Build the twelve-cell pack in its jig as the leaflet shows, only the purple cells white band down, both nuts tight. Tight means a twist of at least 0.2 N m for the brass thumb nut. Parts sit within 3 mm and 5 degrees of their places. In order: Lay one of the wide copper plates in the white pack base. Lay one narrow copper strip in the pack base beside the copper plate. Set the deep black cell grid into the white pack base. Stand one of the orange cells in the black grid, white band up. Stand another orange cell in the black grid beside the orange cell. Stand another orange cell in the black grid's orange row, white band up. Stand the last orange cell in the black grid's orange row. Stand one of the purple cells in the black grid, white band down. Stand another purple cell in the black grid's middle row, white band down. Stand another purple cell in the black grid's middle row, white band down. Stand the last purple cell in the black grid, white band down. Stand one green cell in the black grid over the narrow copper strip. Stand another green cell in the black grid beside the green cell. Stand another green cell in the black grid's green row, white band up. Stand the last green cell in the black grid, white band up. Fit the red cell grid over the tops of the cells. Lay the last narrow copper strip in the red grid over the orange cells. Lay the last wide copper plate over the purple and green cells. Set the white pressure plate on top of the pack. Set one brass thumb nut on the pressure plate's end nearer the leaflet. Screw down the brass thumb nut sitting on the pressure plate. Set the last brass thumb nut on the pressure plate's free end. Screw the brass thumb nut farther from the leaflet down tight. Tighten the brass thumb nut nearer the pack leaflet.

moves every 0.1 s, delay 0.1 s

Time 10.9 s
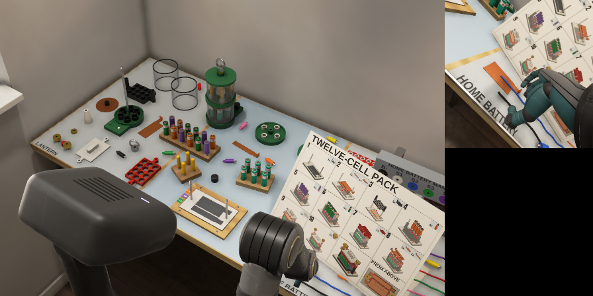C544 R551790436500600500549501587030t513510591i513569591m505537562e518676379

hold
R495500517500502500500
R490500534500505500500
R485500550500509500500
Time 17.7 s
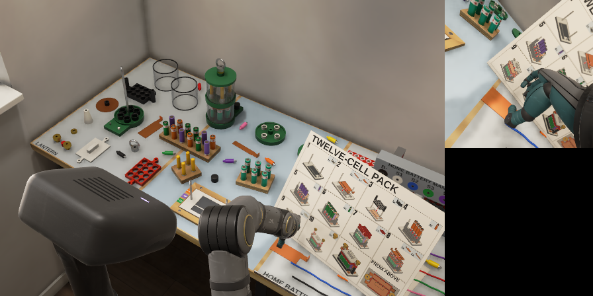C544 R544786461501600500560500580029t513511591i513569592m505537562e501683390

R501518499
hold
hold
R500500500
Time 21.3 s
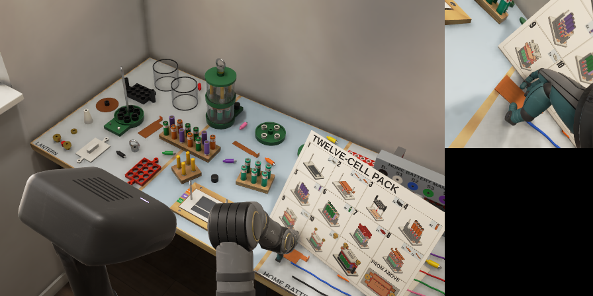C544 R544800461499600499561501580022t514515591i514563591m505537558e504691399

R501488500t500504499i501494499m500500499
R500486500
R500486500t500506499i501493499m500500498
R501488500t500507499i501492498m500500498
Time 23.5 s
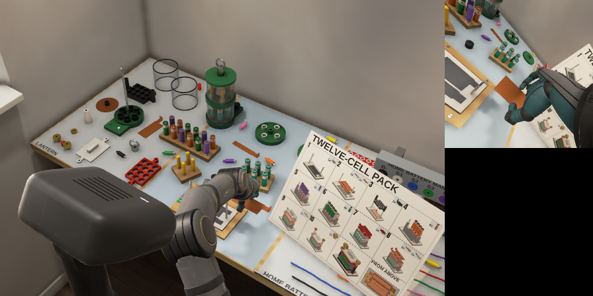C544 R512772484499600499558501581023t514515591i513562592m505538553e480693393

R443503542500498500500
R451515536
R462531528
R478545517501499500500
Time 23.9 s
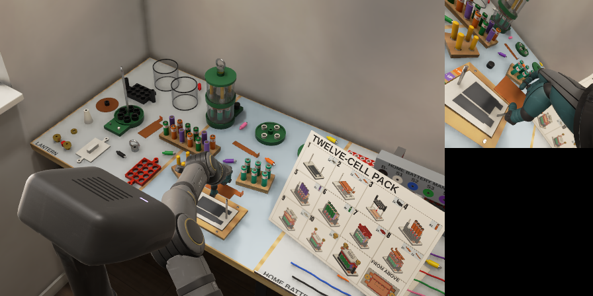C544 R496773496500600499557501582023t514515591i513562592m505538553e477702398

R489553508
R497551503
R500544500
R501529500
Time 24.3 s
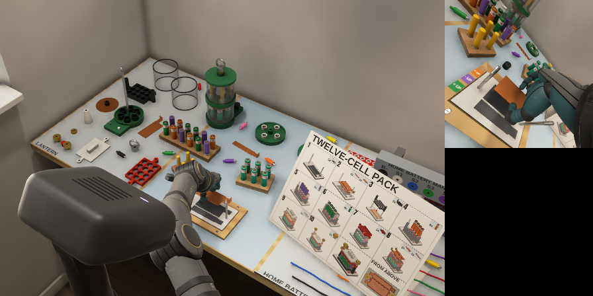C544 R491790500500600500556500583023t514515591i513562592m505538553e476716404

hold
hold
hold
R501499499
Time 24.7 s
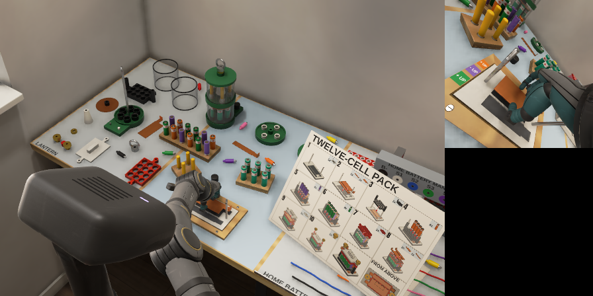C544 R491795500500600500556500583023t514515591i513562592m505538553e476719404

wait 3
R501499500
hold
hold
R502501498499500499500
R503504497498500498500
R503505497
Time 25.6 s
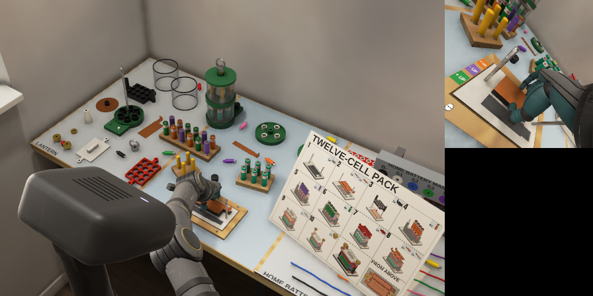C544 R491796500501600500556500583023t514515591i513562592m505538553e476719404

R502506498
R501504498499500500500
R500503498
R499501499
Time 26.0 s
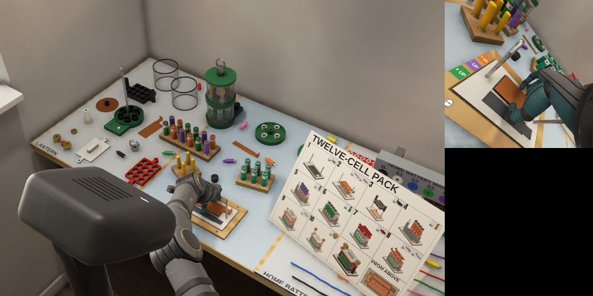C544 R491797499502600498556501583023t514515591i513562592m505538553e475720405

R499501500
R499500501
hold
R500500501
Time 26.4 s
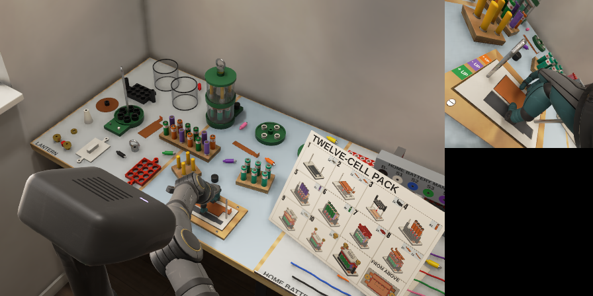C544 R491798499502600498556501583023t514515591i514562592m505538553e476720405

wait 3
Rt500505499i501495499
Rt500501500i500499500
Rt500499500i500501500
Rt500498500i500502500
Rt500497500i500503500
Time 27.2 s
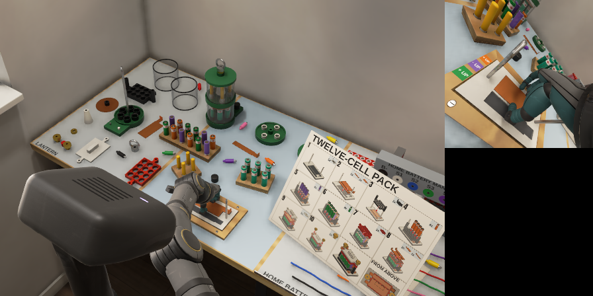C544 R490798500502600498556501583023t514514592i514562592m505538553e476720405

Rt500497500i500504500
Ri499504500
Ri499504501
hold
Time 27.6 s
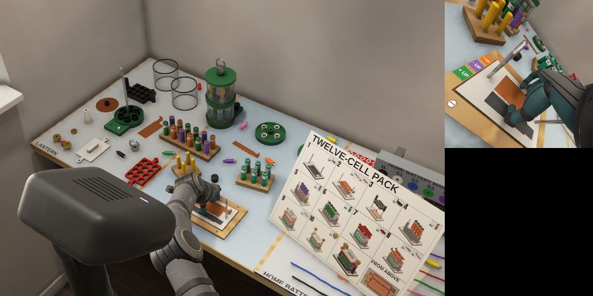C544 R490798500502600498556501583028t514511592i514565592m505538553e476720405

hold
R503501502
R504501504
R504501504
hold
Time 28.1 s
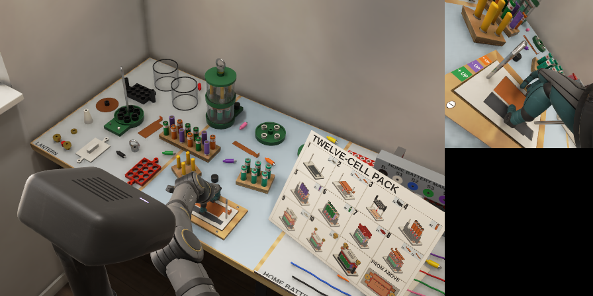C544 R491798500502600498556501583029t514511591i513566592m505538553e476721405

R500501498
R498501494
R497501494i500501500
hold
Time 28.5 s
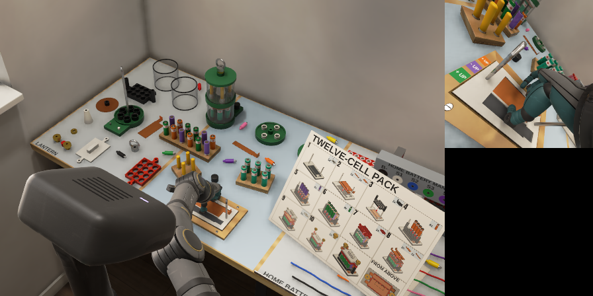C544 R491798500502600498556501583029t514511591i513568592m505538553e476721405

R500501498i500499500
R502499500
R502494501i500498500
R502488501
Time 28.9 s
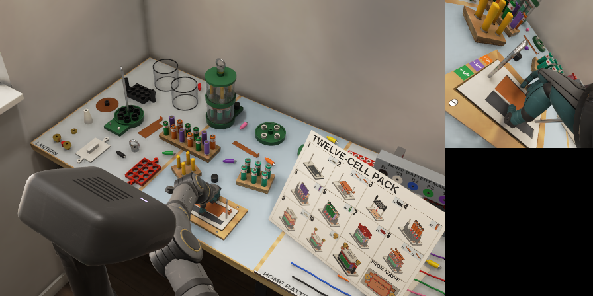C544 R490798499502600498556501583029t514511591i513568592m505538553e475720405

R503478504t500501500m500500501
R506470507m500499504
R509469512t499502499m500500505
R512472515m500500505
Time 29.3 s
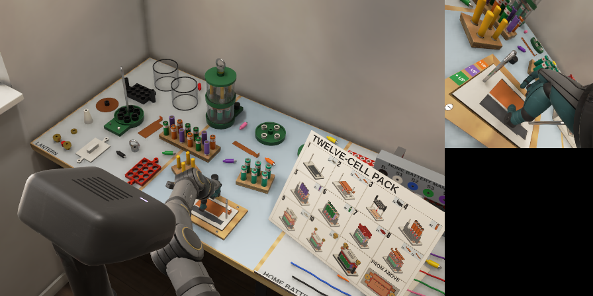C544 R491791501502600498556501583028t514511591i513566592m505537556e477717405

R510482512m500500505
Rm500499504
hold
hold
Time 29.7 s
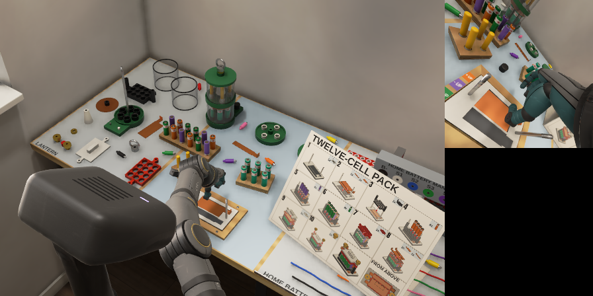C544 R494786504502600498556501583026t513513591i513566592m505537561e480717406

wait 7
R500482494500498499500t501505500i501495500
R498464488499496498500
R496445482498493497500
R495435478497490496500
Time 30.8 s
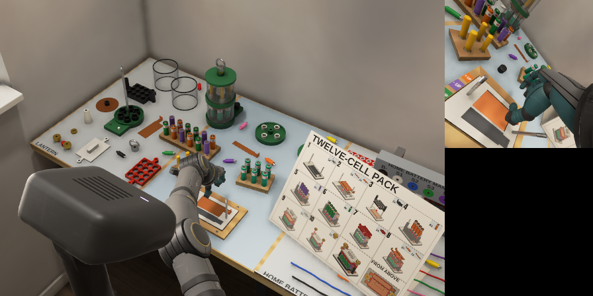C544 R494782503503600498555500584021t513516591i514563592m505536562e479714405

R494430477497488495500e495453472
R495428476497487494500t500498500i500499500e497456470
R494427476497487494500t500500499i500496499
R495427476497487494500t500501500i500499500
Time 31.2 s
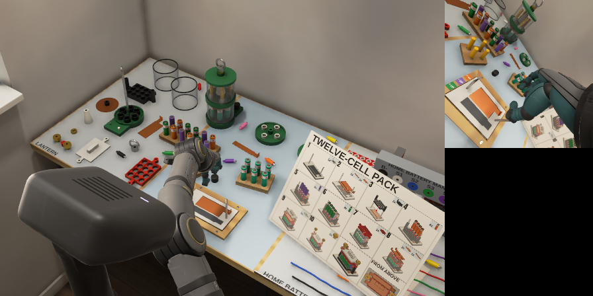C544 R491758496509599496543500590019t514517591i514561592m505536562e478696394

R495427476497487494500t500501500
R495427476498487494500i500502500
R495432477498489495500
R496439480499492496500
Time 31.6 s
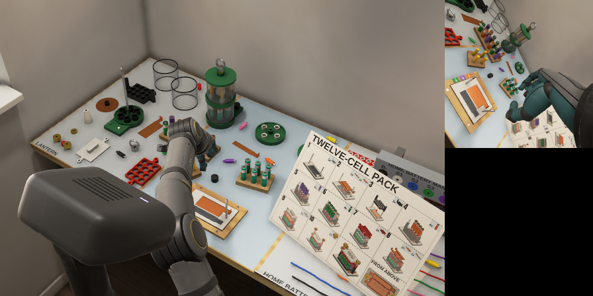C544 R490738489515599495531500595017t514518590i514560592m505536562e480687387

R497458486
R499476492
hold
hold
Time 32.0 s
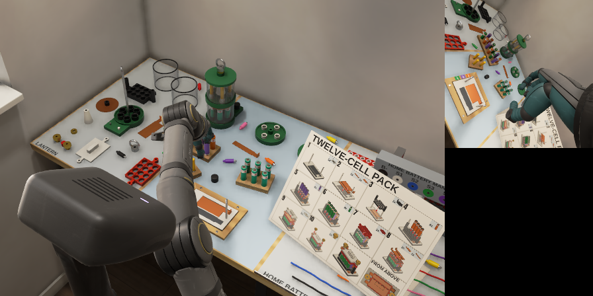C544 R489722484519598495525500597018t514518590i514561591m505536562e482682382

hold
hold
R502500500500499500500 B502500496
B509498486
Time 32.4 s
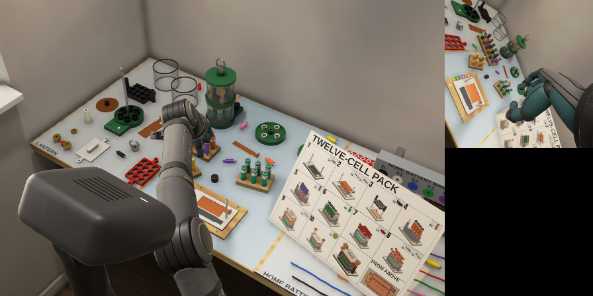C544 R489722484519598495525500597018t514518590i514561591m505536562e482682382

B520496470
B531493454
B539491441
B544490432
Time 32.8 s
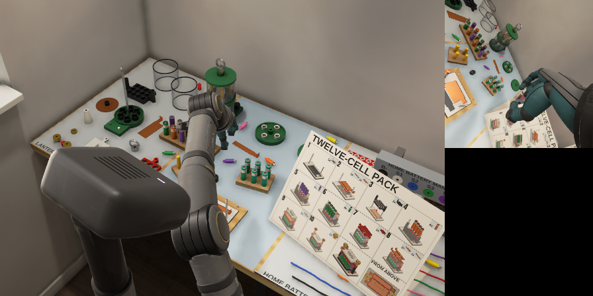C544 R508722492519598494533500594018t514518590i514561591m505536562e490682389

B548489427
B549488425
B547488427
B543490433
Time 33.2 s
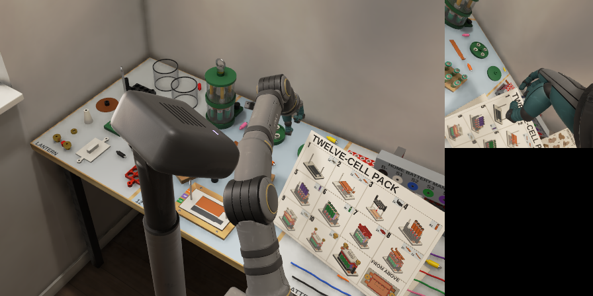C544 R552722504517598490552500586018t514518590i514561591m505536562e512682406

B536492444
B528494457
B518496472
B509499488
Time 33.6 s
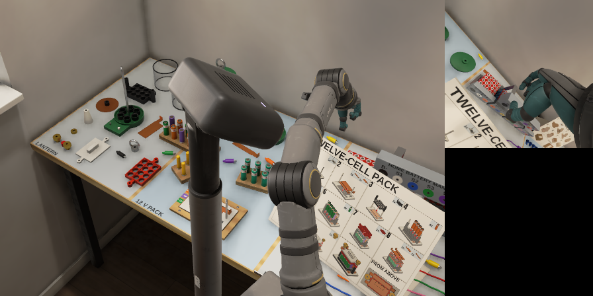C544 R585722506515598487564500577018t514518590i514561591m505536562e533682416

B510500498
B522501501
B538502501
B551502501
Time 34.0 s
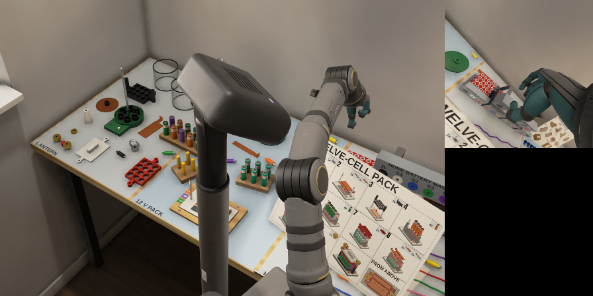C544 R592721511516598488565499576018t514518590i514561591m505536562e542682423

B559502501
B561502500
B557503500
B549502500
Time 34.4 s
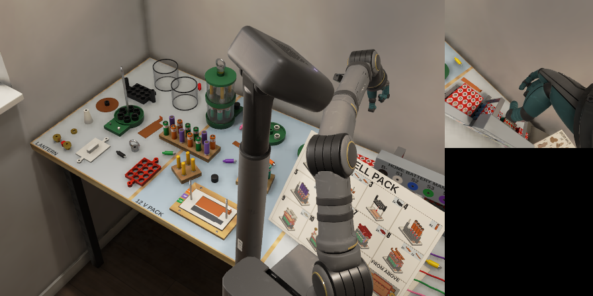C544 R608722527515598487565500576018t514518590i514561591m505536562e554682436

B537502500
B522501500
hold
hold
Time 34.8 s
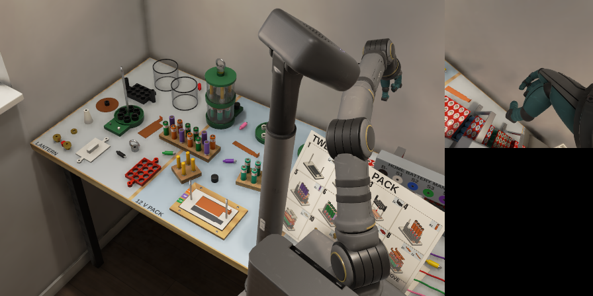C544 R617722537515598487565500576018t514518590i514561591m505536562e566682448

hold
hold
hold
hold
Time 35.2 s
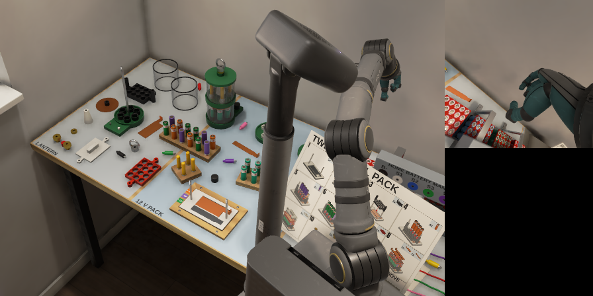C544 R617722536515598487565500576018t514518590i514561591m505536562e565682448

hold
R503516502
R506535506
R509554509
R510565511
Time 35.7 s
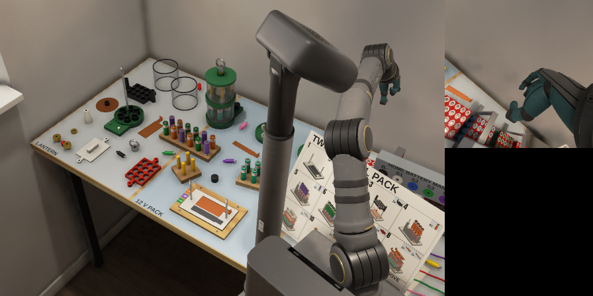C544 R618728538515598487565500576018t514518590i514561591m505536562e565682449

R511570512
R511572512
R511569511
R510563510
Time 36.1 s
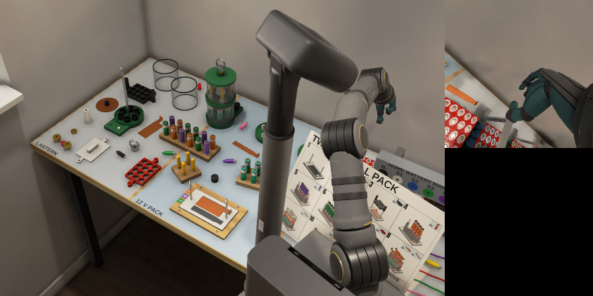C544 R621749542515598487565500576018t514518590i514561591m505536562e565688455

R508552508
R506541506
R504525504
hold
